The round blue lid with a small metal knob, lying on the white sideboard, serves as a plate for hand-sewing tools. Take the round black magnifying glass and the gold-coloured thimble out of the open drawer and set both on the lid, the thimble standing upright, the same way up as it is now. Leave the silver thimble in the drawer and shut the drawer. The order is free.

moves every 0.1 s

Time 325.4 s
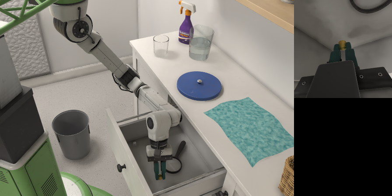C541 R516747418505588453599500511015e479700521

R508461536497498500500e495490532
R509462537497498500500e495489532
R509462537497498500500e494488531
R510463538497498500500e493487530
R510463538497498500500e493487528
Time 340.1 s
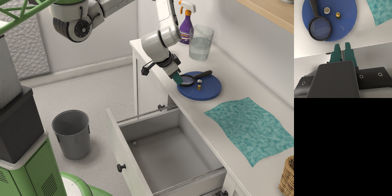C541 R533682485547586519538500408008e506600550

R466497457499503502500e528504459
R466499457499503502500e528506454
R465500457499503502500e527510448
R465503458500503502500e526513444
R464505459500504501500e523515440
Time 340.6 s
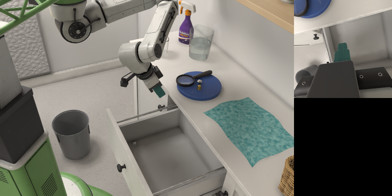C541 R514682462545588516533500406000e520604524

R464508459499504501500e518517437
R463511460499504501500e514519437
R463514462500504502500e508521435
R463516463500504502500e501513432
R464520464500504501500e494507429
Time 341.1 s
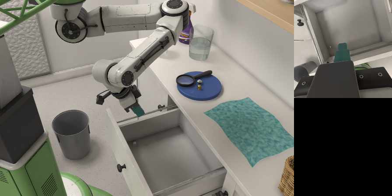C541 R494688441544589512526500403000e526613488

R464523466499504500500e491514435
R465527469499504500500e487526441
R467531471500504500500
R472536474501504498500
R478541478500504497500e479531458
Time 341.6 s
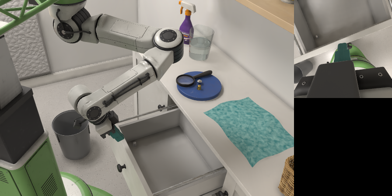C541 R477704425546588510519501402000e519627457

R488541486500503496500e481526469
R497538493500501495500e487525482
R502530498500500497500e492519492
R504520501500500498500
R503510502
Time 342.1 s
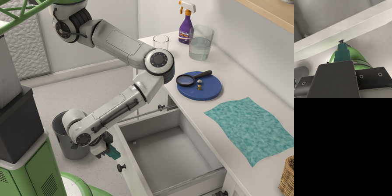C541 R474722421553585509517500401000e512638447

hold
R500500500
hold
R501499500
R506499502500500501500
R512499504
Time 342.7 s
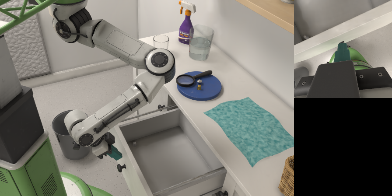C541 R476723422552585509517500401000e513638449

R516499506
R518500507
R528500511501500499500e513487521
R535500515e515483527
R542500517e516481533
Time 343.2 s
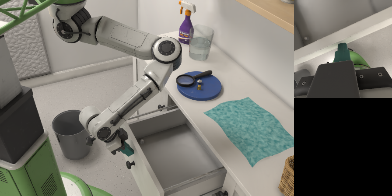C541 R489723427551585509517500401000e519633459

R545500519e515483538
R546500519e515481540
R546500520e512481539
R547500520e510482538
R547500520e507484536
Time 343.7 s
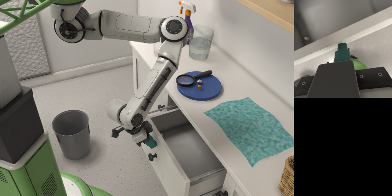C541 R511723437551585509517500401000e526624479

R547500519e504484533
R546500519e502485531
R547500520e501486530
R546500520e500488528
R543500518e499490523
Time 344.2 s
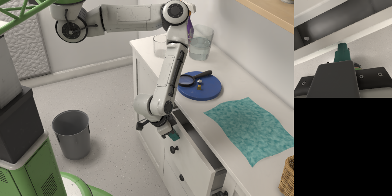C541 R534723446551585509517500401000e527616496

R537500516e499491520
R530499513
R524499510
R517499507
R513499505
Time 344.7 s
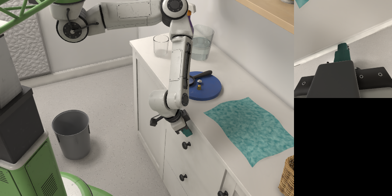C541 R546723452552585509517500401000e526614503

R507499503
R501500501500500500500
hold
hold
R491500496
R480499491500500500540e501502489
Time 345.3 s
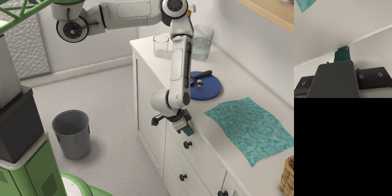C541 R547723452552585509517500401000e526614504

R469496485500500500540e501502480
R464492483500500500540e501499479
R462488483500500500540e500500478
R466486485500500500540e500497481
R475487489500500500540
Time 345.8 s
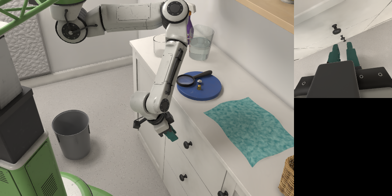C541 R527718444552585509517500401025e526614493

R484489493500500500540
R492495497500500500536
hold
hold
hold
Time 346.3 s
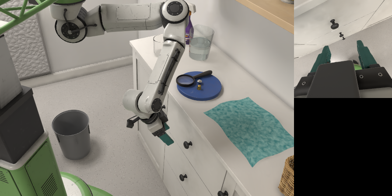C541 R523715442552585509517500401069e526613491

hold
hold
hold
hold
hold
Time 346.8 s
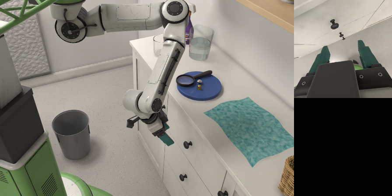C541 R523716442552585509517500401070e526613491

hold
hold
hold
hold
hold
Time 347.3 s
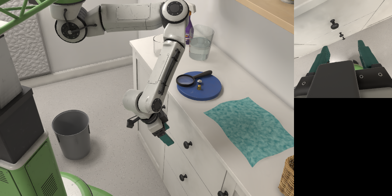C541 R523716442552585509517500401070e526613491

done
